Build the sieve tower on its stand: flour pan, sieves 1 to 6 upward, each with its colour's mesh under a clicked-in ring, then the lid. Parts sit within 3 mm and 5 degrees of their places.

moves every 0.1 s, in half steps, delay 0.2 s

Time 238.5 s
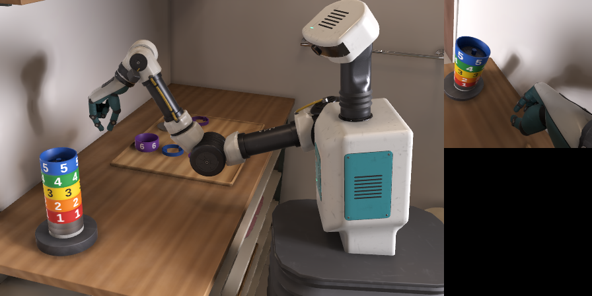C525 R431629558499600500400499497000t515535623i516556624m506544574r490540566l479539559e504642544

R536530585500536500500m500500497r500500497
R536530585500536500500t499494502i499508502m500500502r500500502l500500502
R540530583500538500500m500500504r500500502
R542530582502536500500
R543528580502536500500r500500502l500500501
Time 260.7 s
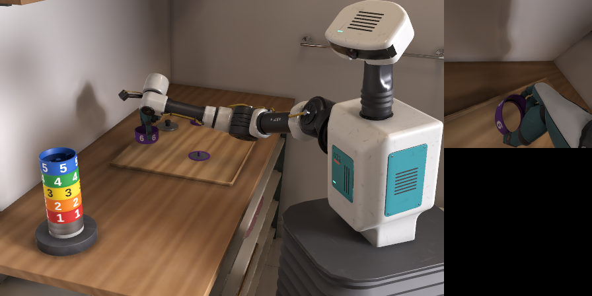C525 R445665642500600500469500595053t515500624i515591626m506544567r491540559l479539554e529636593

Rm500500497l500501498
Rm500501498r499501499
hold
R503494494
R498480480500496500500t501525500r500501499l500501499
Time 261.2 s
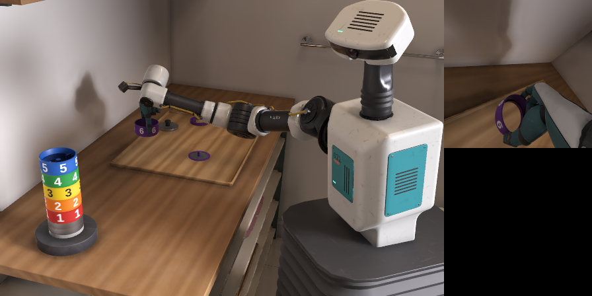C525 R445662642500600500469500595053t515500624i514591625m506545563r490542557l479541552e528635593

R490466463500492500500
R479458437502488500500
R472456416502486500500
R469456408500486500500
R467456407500486500500
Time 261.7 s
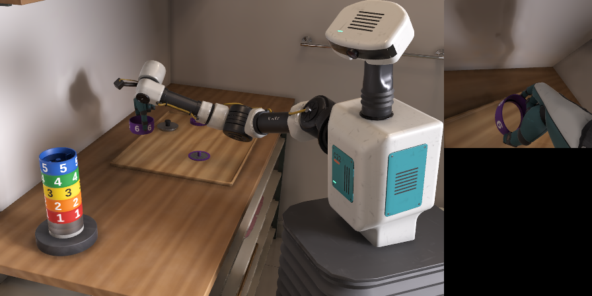C525 R440654630500600501461499592053t515500624i514591625m506545563r490542556l478542551e523638588

R467456407500486500500
R467456407500486500500
R469458406500486500500
R471458404500486500500
R476458402500486500500
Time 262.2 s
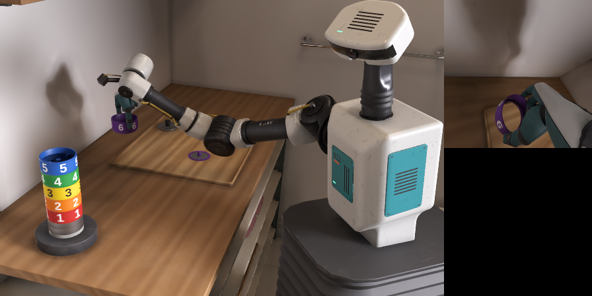C525 R430643605500600501449499586053t515500624i514591625m506545563r490542556l478542551e508640570

R477458405500486502500
R480460403500486502500
R482458401500486500500
R486458402500486500500
R488460404500484500500
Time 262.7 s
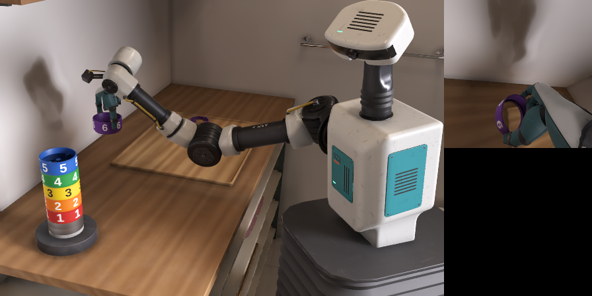C525 R423633579499600501438499579053t515500624i514591625m506545563r490542556l478542551e498637549

R490460402500484500500
R492460400500486500500
R494460399500486500500
R496460401500486500500
R494462401500486500500
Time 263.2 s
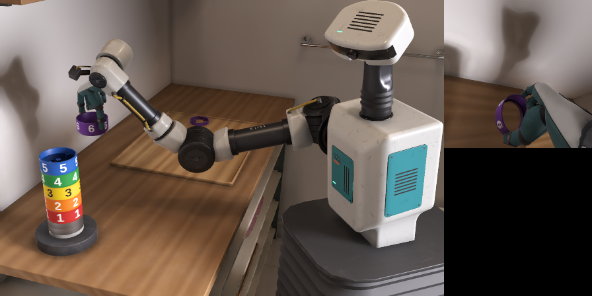C525 R419623552499600501428499570053t515500624i514591625m506545563r490542556l478542551e493631529

R494462399498486502500
R494464399498486502500
R492468398500486500500t500525500i503477500r500501500
R490474398500486500500
R488480400500486502500
